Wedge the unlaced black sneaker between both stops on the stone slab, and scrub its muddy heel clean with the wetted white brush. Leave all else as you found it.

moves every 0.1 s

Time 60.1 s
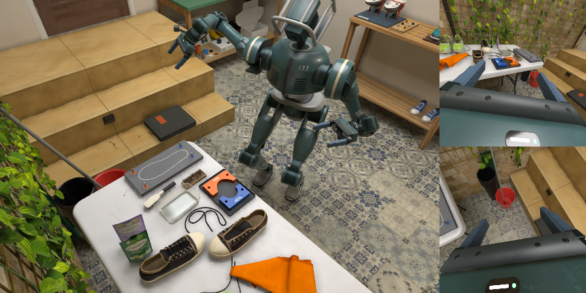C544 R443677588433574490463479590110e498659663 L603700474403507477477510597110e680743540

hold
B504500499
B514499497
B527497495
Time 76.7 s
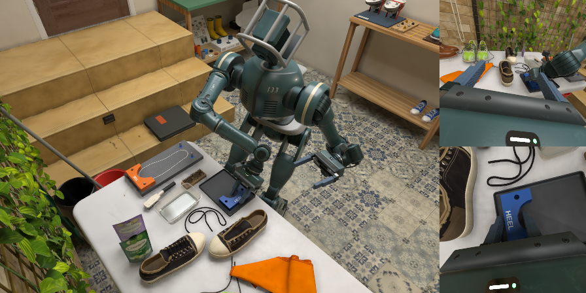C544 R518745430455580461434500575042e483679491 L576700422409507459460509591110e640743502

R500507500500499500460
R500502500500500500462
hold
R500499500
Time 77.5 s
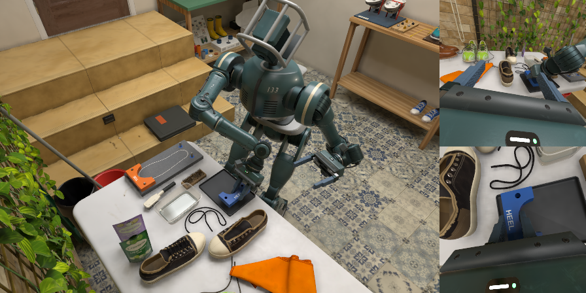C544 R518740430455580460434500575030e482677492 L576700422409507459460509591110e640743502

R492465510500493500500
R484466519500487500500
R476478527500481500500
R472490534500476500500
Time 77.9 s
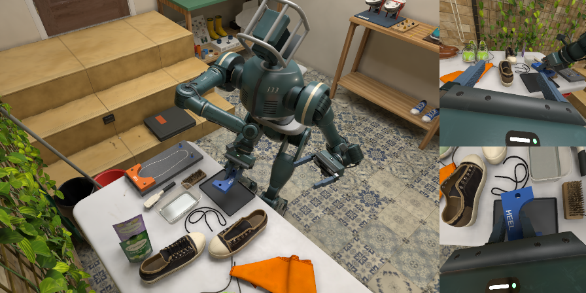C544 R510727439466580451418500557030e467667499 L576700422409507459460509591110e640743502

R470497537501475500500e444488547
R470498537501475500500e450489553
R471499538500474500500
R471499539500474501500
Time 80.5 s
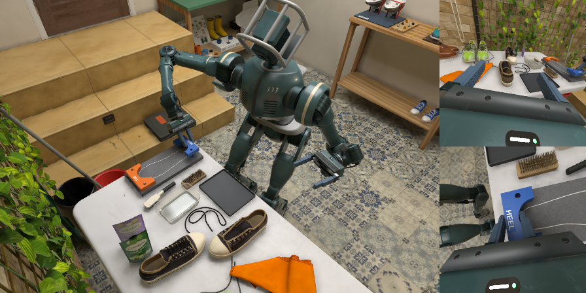C544 R466734498539580455425500434030e438674596 L576700422409507459460509591110e640743501

R500506501
R500506501
R500505500
R500505500
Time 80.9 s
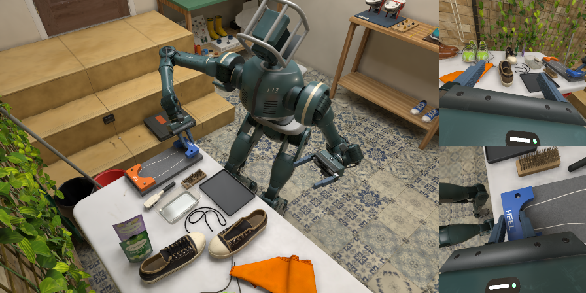C544 R466737499540580455425500434030e438675596 L576700422409507459460509591110e640743501

R500506500
R500506500
R500505500
R500505500
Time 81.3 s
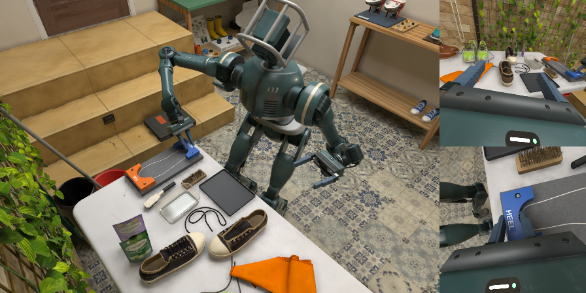C544 R466739499540580455425500434030e437675596 L576700422409507459460509591110e640743501

R500505500
R500505500
R500505500
R500507500
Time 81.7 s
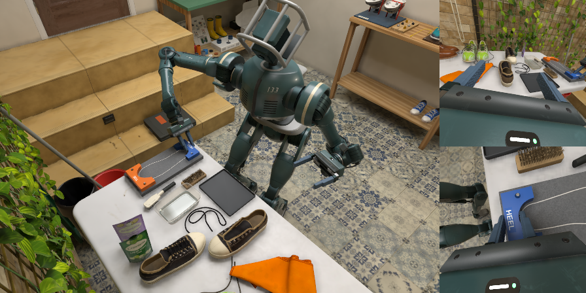C544 R466741499540579454425500434030e437675595 L576700422409507459460510591110e640743502

R500500500500500500500
hold
R500500500500500501500
hold
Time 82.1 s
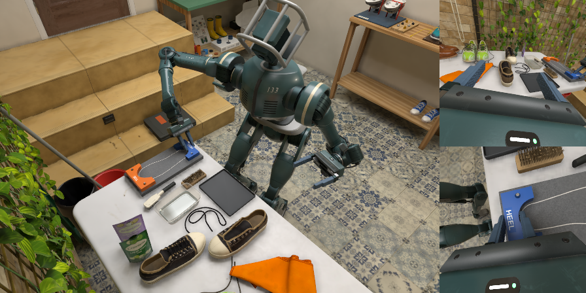C544 R466741499540579454425499434030e437676596 L576700422409507459460509591110e640743502

hold
hold
R500500500501500500512
hold
hold
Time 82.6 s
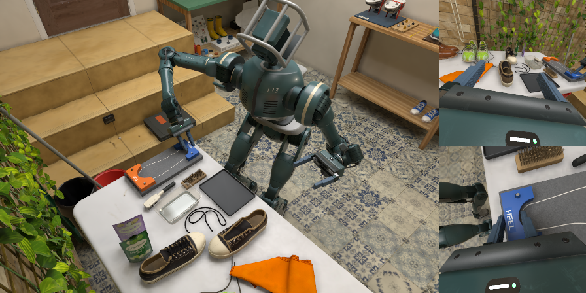C544 R466741499540580455425500434038e437675595 L576700422409507459460509591110e640743501

R500500500500500501500
hold
R500495500
R500488500
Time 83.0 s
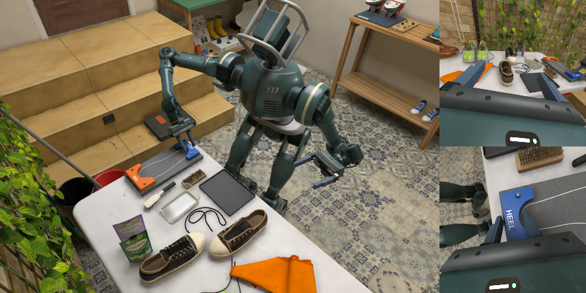C544 R466740499539580455425499434042e437675596 L575700422409507459460509591110e640743501

R500477499
R500468498500502500540
R497466492500511500540
R494469484499520500540
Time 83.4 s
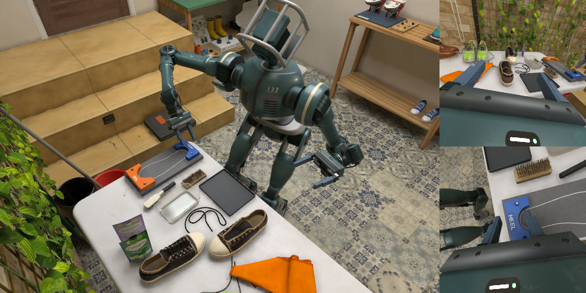C544 R466729498538580453423499436049e438674598 L576700422409507459460509591110e640743501

R492479479499526500539
R491489478499529500500
R490494477499530499500e494488482
R490496478499530499500e493486476
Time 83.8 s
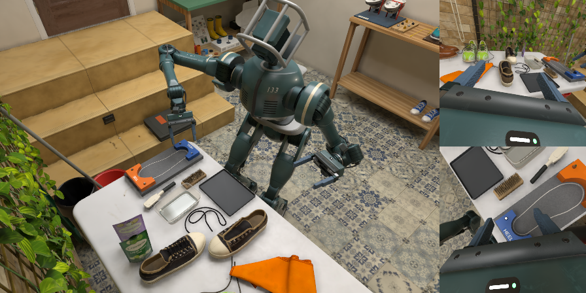C544 R462721488513580441403499477089e437670593 L575700422409507459460509591110e640743501

R490496479499530500500
R490495480498530500500
R490495480498530500500
R490496480499530499500
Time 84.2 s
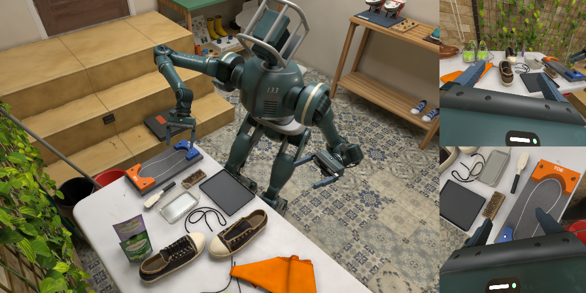C544 R457720478485579440402498521092e433665578 L576700422409507459460510591110e640743501

R490496481499530499500
R491495482499530500500
R492495484499527500500e503489456
R493497487499523500500e505489464
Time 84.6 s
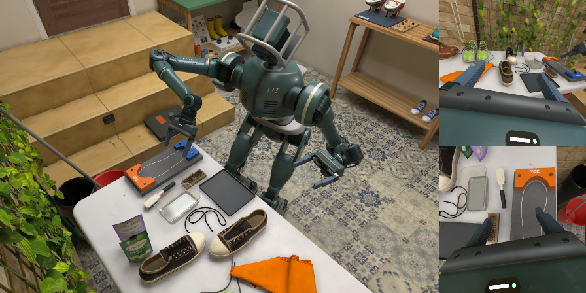C544 R453718470461578451421498561092e433660558 L576700422409507459460509591110e640743501

R495498491499517500500
R497499494500511500500
R498499497500505500500
hold
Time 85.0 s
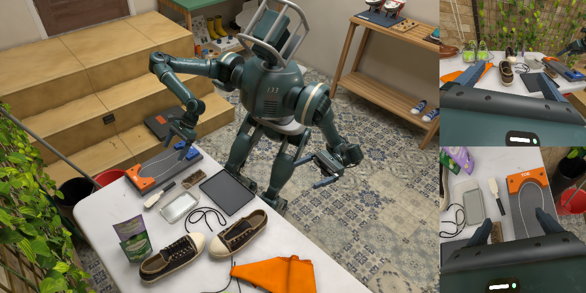C544 R452717467452578459433499575092e435658550 L576700422409507459460509591110e640743501

hold
R501500500500500500500
B500501500
B501503499
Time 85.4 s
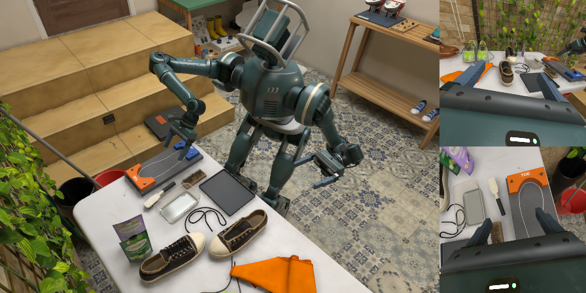C544 R452717467452578459433499575092e435658550 L576700422409507459460510591110e640743501

B501506499
B502510499
B502513499
B503515498
